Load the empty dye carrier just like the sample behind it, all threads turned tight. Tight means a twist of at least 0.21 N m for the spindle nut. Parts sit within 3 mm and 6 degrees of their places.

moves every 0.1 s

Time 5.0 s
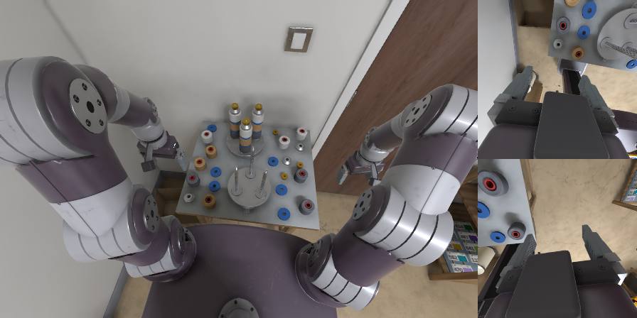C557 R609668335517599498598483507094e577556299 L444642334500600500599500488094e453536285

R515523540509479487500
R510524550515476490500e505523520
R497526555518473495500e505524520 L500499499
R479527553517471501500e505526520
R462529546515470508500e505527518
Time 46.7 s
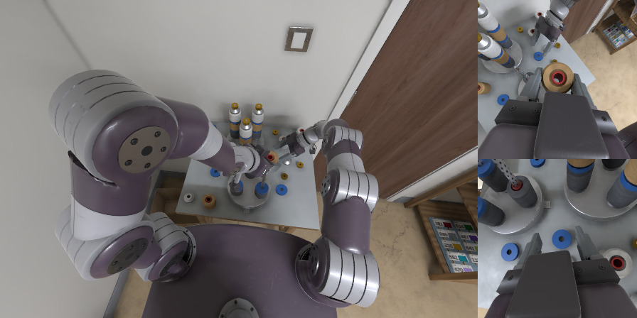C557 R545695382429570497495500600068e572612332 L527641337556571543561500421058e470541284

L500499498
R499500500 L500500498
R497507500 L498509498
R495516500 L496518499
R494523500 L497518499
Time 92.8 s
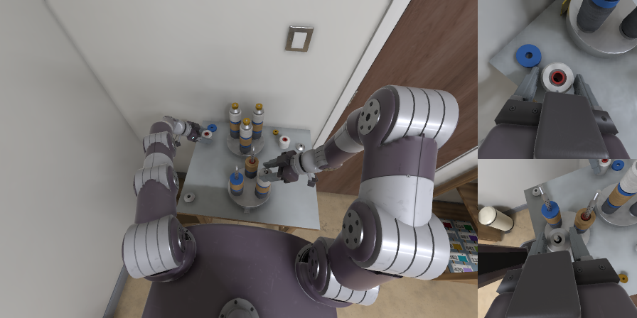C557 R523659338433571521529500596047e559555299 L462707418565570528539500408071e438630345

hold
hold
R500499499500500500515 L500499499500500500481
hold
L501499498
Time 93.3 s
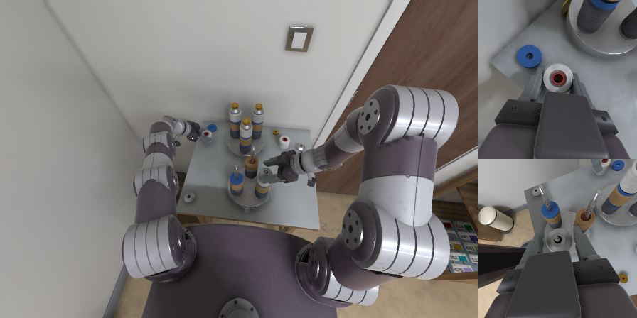C557 R523659338433571521529500596062e558555299 L462706419565570528539500408055e437630345

hold
R502500498 L502497497
R504500498 L502490497
R509500497 L503479496500501501500
R515501495 L504470491500502501500
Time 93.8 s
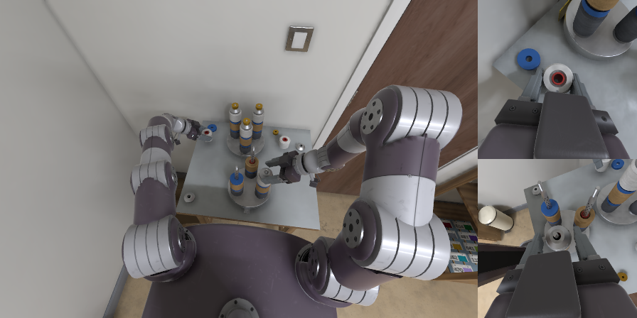C557 R526659337433571521529500596062e560555299 L463701417565571527538500408055e438623346

R523504495 L508462485500503500500
R530510498 L512456478500504500500
R533519504 L515455472500505500500
R532529511 L517457467499507500500
R529535518 L519460465499508500500
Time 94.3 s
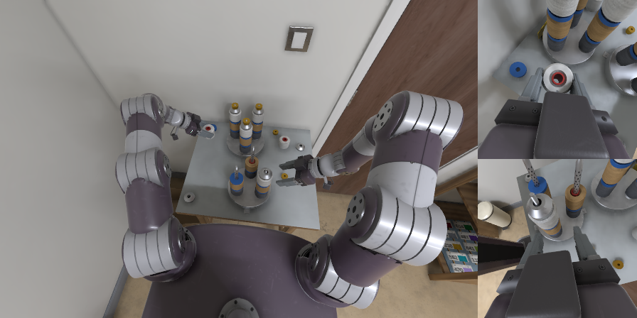C557 R541669340432571520529500596062e570562305 L469680404567571522531501405055e440594344

R524538523 L520462463499508500500
R520539526 L520464461499508499500
R518539528 L520465460499508499500
R516535527 L521467459500508499500
R515528523 L522468458500508500500
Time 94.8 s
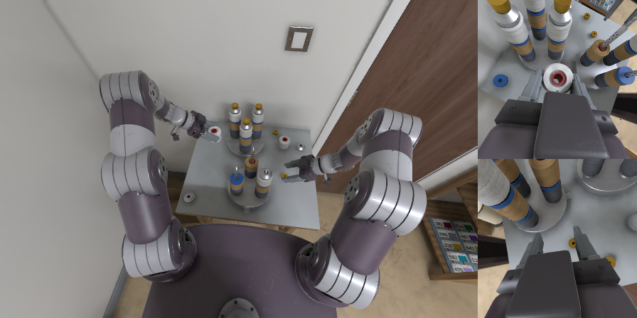C557 R551689354432571520528501596062e580583317 L479662384569571514519501402055e445570333

R513520518 L522470457499508500500
R511513513 L522471456499509499500
R508508508 L522473456499508499500
R505504504 L522474456499508500500
R503501502 L523475454499508500500
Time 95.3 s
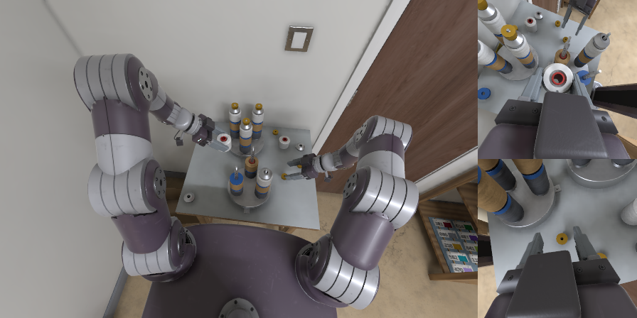C557 R556695359432571520529500596062e583591321 L491648361570571504506500400055e452554318

L523478453500507499500
R499499500 L522481457500506499500
L518485463499505500500
L514489471499504500500
L510493479
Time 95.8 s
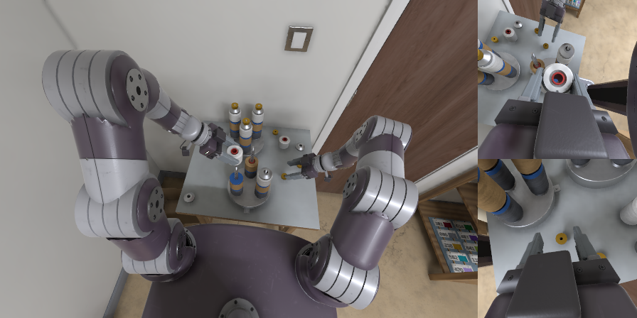C557 R556695360433571521529500596062e582592321 L500641342570571499498500400055e457544303

L507496486
L504498492500501499500
L501499496
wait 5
R500499499
hold
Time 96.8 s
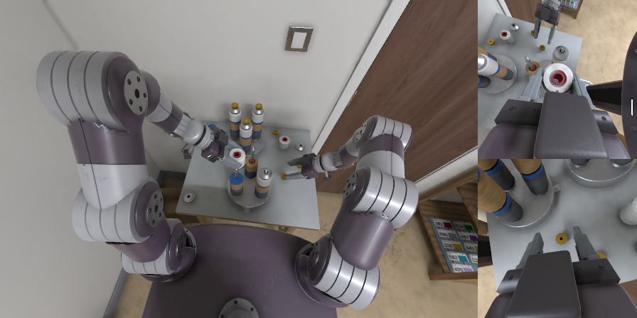C557 R556695360433571521529500596062e582592321 L501640339571571498497500400055e458543301

hold
L499500499
hold
hold
L499499499
R499501499500500500484 L499500499
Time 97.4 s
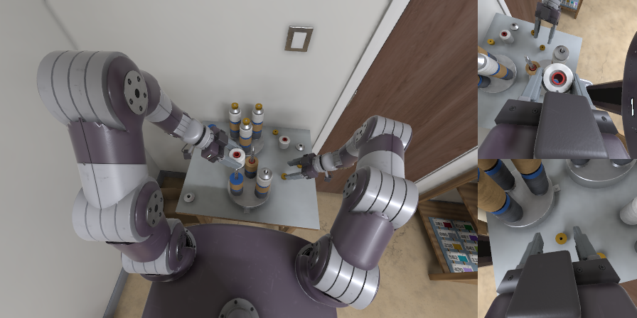C557 R556695360433571521529500596061e582592321 L501640339571571498497500400055e458543301

R497508500 L498507498
R495516501 L497514497
R495523502 L497516498
R495526502 L499513499
R496523501 L500513498
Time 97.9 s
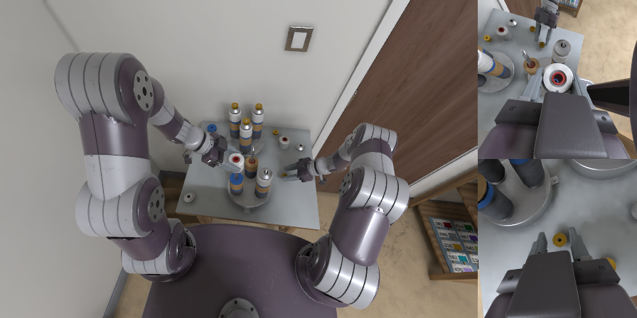C557 R554706361432571520529501596046e582600323 L501647339571571498497500400055e458546305

R497516500 L500516498
R498509500 L499521498
R498505500 L499526499
R499502500 L499530499
L499532499
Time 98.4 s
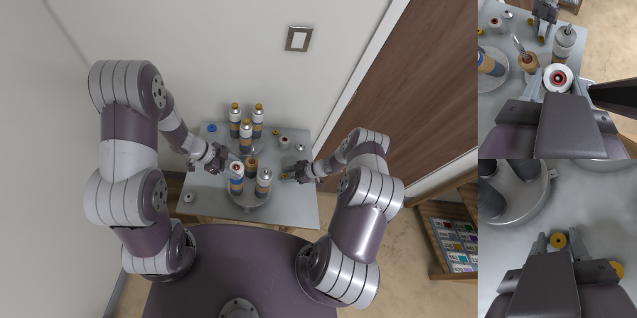C557 R553710361433571520529500596046e582605324 L501661339571570498496500400055e458554315

L499526498
L499519498
L499511498
L499506498
L499502498
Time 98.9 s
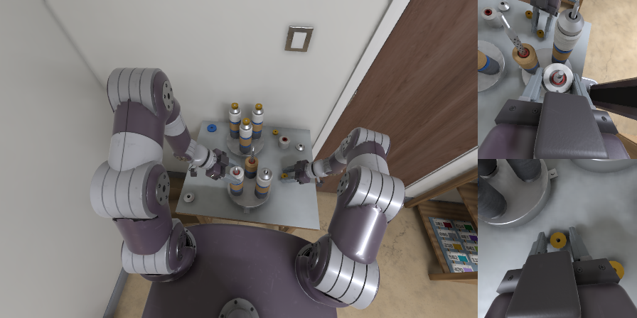C557 R553710361433571521529500596046e582605324 L501668339571570498497500400055e458561322

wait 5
R498499500
hold
R499499499
hold
L499499499500500500500
hold
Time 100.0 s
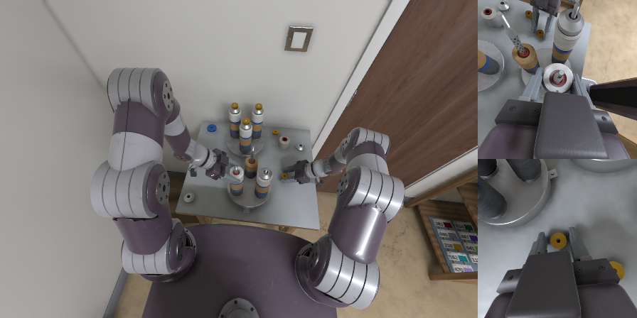C557 R553710361433571521529500596046e581605324 L501668339571570498497500400055e458561322

hold
hold
L499499499500500500500
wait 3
R499499499500500500474 L499499499500500500516
hold
hold
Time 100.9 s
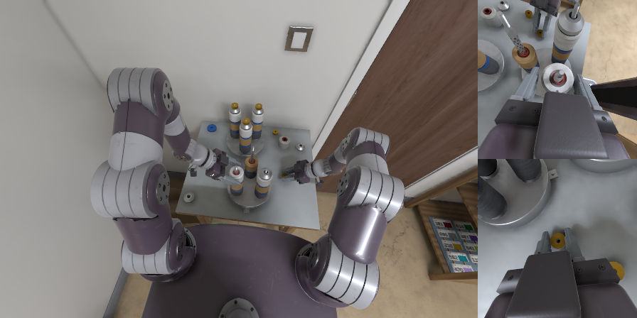C557 R553710361433571520529500596031e581605324 L501668339571570497497499400071e458561322

hold
hold
R500495499 L499500499
R500488499 L496501499501501500500
R499478499 L490501499
R497468498 L483501501
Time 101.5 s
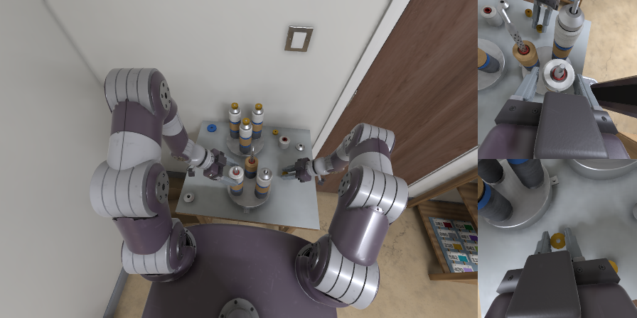C557 R553703361433571521530500596031e581601324 L498669339571570497496500400071e456562322

R495458496 L476501505500499501500
R493451494 L470502511500498501500
R490447492 L466504520500495500500
R488447491 L464507530500491500500
R485447489 L466509538500488500500
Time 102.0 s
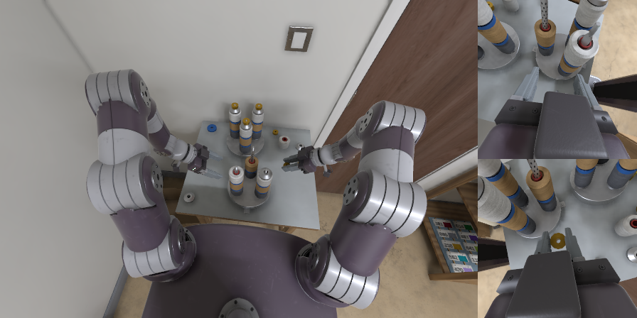C557 R548677358433571521530500595031e576577317 L481671350571570504506500400071e445565325

R483449487 L471509543500486501500
R480450485 L476510546500485501500
R478452482 L480511548501483501500
R474456479 L483511550501482500500
R470461476 L485510550501482500500
